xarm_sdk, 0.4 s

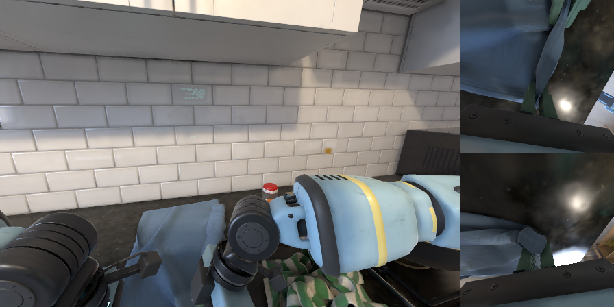R 424 53 930, -10 42 -90, -94 -34 -5, 10. L 391 168 927, 10 -13 -99, -94 -33 -5, 9. Base. Head 0 15. Camera 230 0 1285, 97 0 -26, 0 -100 0
right.set_servo_cartesian([423.6, 52.7, 930.0, -177.0, 25.4, -68.9])
right.set_gripper_position(80)
left.set_servo_cartesian([391.5, 168.4, 927.2, -177.0, -8.6, -71.2])
left.set_gripper_position(68)
base.move(0.0, 0.0, 0.0)
head.move(0.0, 15.0)

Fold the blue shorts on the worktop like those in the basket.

right.set_servo_cartesian([429.6, 53.7, 926.1, -177.1, 25.2, -69.0])
right.set_gripper_position(37)
left.set_servo_cartesian([396.7, 171.6, 924.3, -177.3, -8.0, -71.2])
left.set_gripper_position(31)
base.move(0.1, 0.1, 0.0)
